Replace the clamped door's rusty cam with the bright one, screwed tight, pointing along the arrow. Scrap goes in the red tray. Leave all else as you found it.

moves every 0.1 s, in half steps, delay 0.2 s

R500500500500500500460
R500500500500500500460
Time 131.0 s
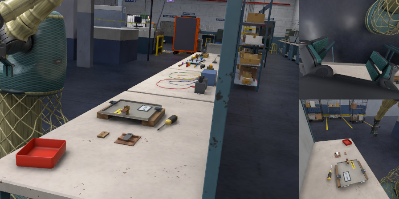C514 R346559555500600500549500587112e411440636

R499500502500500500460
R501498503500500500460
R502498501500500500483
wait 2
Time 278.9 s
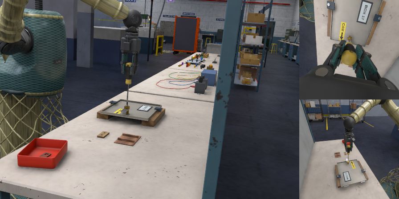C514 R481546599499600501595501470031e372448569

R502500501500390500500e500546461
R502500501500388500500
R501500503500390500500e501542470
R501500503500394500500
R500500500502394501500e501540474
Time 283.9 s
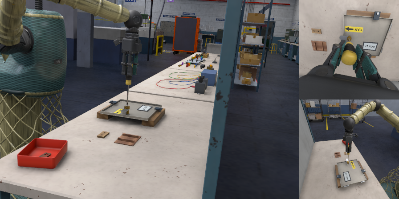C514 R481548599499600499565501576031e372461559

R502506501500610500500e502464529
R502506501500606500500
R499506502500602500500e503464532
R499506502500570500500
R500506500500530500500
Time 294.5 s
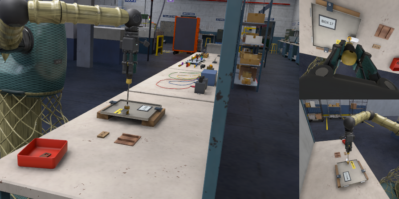C514 R481546599501600501470501405031e373491545

R499512502
R499512502500506500500
R499508502500540500500e500498500
R501508503500578500500e498488504
R502508501500598500500e498482505
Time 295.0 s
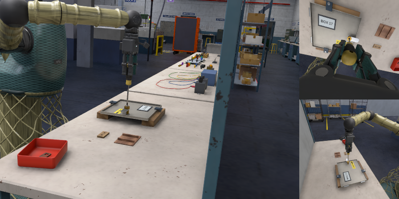C514 R481548599501600500465500407031e373491545

R502508501500602500500e498484505
R502508501500604500500e498482505
R501508503500604500500e498480505
R501508503500604500500e498480505
R502508501500604500500e499480508
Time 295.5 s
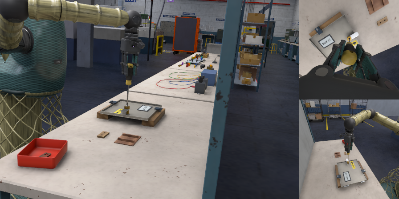C514 R481548599501600499404500471031e372485547

R502508501503606499500e499480508
R502508501501606498500e499478508
R502508501501604498500e498476510
R502508501501604498500e498476510
R502508501500606500500e500476511
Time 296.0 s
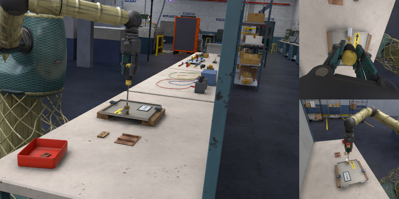C514 R481548599500600498422501563031e372478550

R502508501501606498500e499474513
R500508500501608498500e497474512
R500508500501610498500e498472514
R502508501501610498500e499470517
R502508501500610500500e501470518
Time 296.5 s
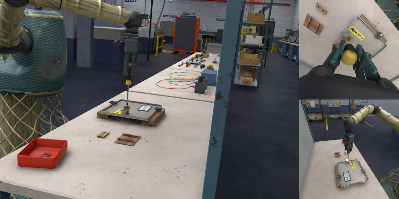C514 R481548599500600499509501600031e372470553

R502508501500610500500e500468520
R500508500501610498500e497466521
R500506500501610498500e499466522
R500506500500610500500
R500506500500604500500e501462527
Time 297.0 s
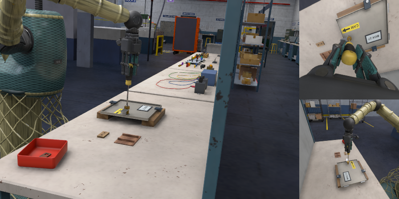C514 R481548599499600500590501544031e372461559

R499506502500600500500
R499506502500570500500e502476521
R500506500500532500500
hold
hold
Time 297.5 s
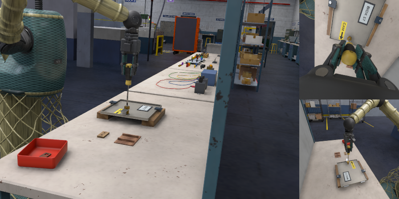C514 R481548599500600500594500466031e372453565

R499496502
R501488503500492500500
R501488503500460500500e499514488
R500494500500422500500e501532474
R501500498500402500500e501540470
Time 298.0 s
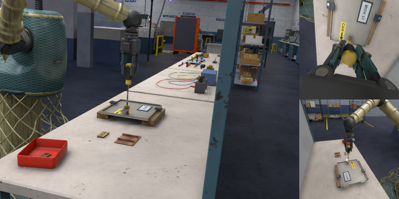C514 R481546599500600501596501471031e371454564

R503500499500394500500
R501500503500392500500e503540475
R501498503500392500500e502542472
R500500500500392500500
R500502500500394500500e503536479
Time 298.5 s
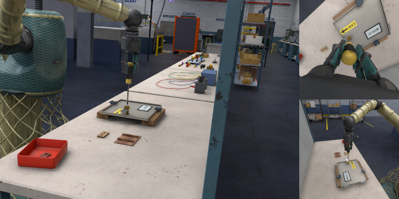C514 R481546599499600500580501560031e371465557

R501500503500392500500
R501500503500392500500e503534484
R501500503500394500500e503534484
R499500502499394502500e503534484
R499500502500396500500
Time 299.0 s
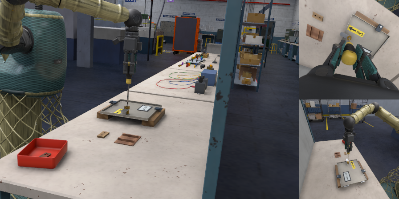C514 R481546599500600499481501598031e372474552

R499500502500398500500e501528487
R499500502500396500500
R499500502500396500500e503528488
R499500502500396500500
R500500500500398500500e502526490
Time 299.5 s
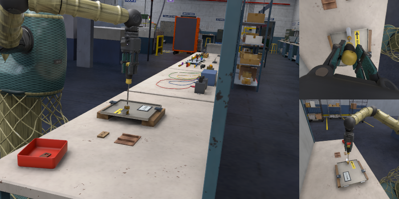C514 R481546599501600499412501548031e372481548

R500500500500396500500
R500500500500396500500e503526493
R499498502500396500500
R499500502499396502500e503526493
R499498502500398500500
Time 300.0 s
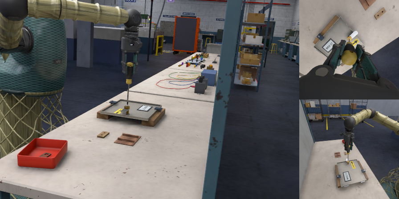C514 R481546599501600500411501455031e372487546

R500502500502404501500e503526493
R500500500500432500500
R500500500500472500500
hold
hold
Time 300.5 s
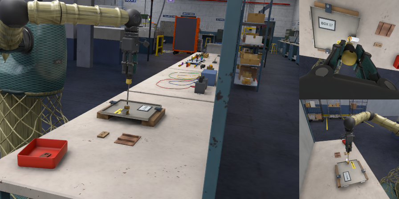C514 R481546599501600501469501405031e373492545

R500504500
R498508499
R498512499
R499512502500506500500
R499508502500538500500
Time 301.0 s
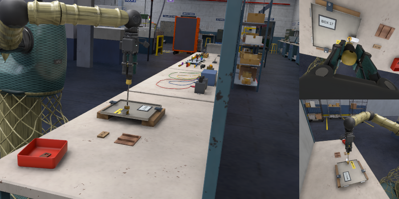C514 R481548599501600501469501405031e373493544

R501508503500572500500e501492503
R502508501500590500500e501494503
R502508501500594500500e500488504
R502508501500594500500e499482506
R502508501500594500500e499482506
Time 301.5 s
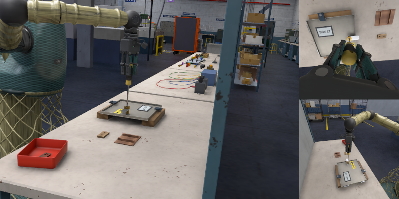C514 R481548599501600500425501434031e372490545

R502508501500594500500e499482506
R502508501500596500500e500478509
R501508503500594500500e500480509
R501508503500594500500e501484507
R502508501500594500500e500478509
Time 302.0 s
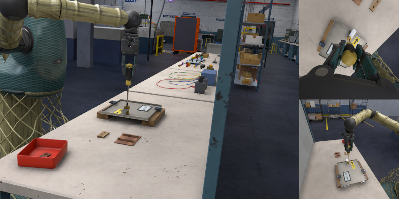C514 R481548599501600499401501515031e372483547

R502508501502596501500e500478509
R502508501500594500500e500482509
R502508501500594500500e500480509
R502508501501596498500e500478511
R500508500501592498500e500478511
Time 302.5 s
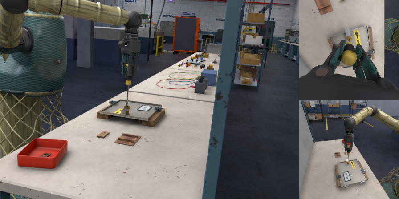C514 R481548599500600498447501585031e372477550

R502508501500572500500e499484508
R502508501500550500500e500490504
R502508501500540500500
R500508500501538498500
R500500500500498500500
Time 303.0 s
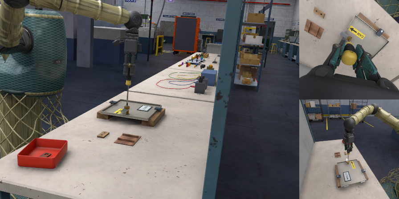C514 R481548599499600498506502600031e372473553

hold
R502500501
hold
hold
R500486500e498500499
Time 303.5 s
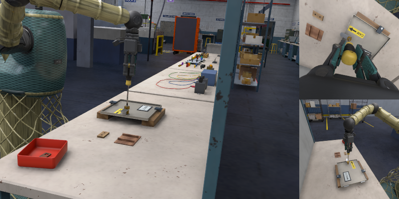C514 R481548599499600499508501600031e372472553

R503472499500504500500e497494501
R509466495498516499500e503486508
R518470489498532499500e509482515
R531486479496552500500e519482522
R541498472494566499500e530484527
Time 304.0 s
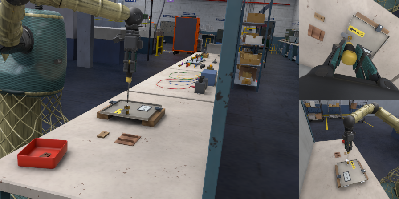C514 R482542598499600498517502599031e373470554

R544504470494572499500e532486530
R544506471492574499500e536488532
R543506473490574498500e537486534
R546506475488572497500e540486538
R549508478485572495500e546488545
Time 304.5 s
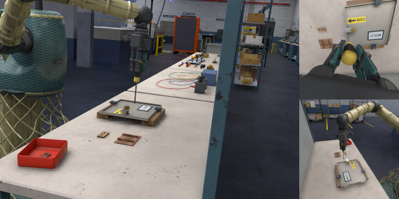C514 R493542590496600494572507569031e382466562

R550510481483572494500e549488551
R549510483480572495500e556490556
R550512487478570495500e561496560
R551520488476570494500e567504565
R554530487476568496500e572518568
